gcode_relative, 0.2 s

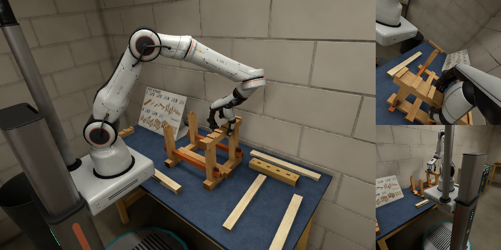R 504 -230 266, 1 1 -100, 0 100 1, 51, tips 21 30 176, 34 103 178, 9 103 177, -14 57 89, -30 55 81. Base. Camera -236 -784 804, 61 64 -47, 68 -72 -10

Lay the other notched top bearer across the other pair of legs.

G91 G1 X0.0 Y0.0 Z0.0 A0.0 B0.0 C0.0 S51.6
M100 (ring) 0.3 -0.2 2.3
M100 (little) -0.5 0.5 1.4
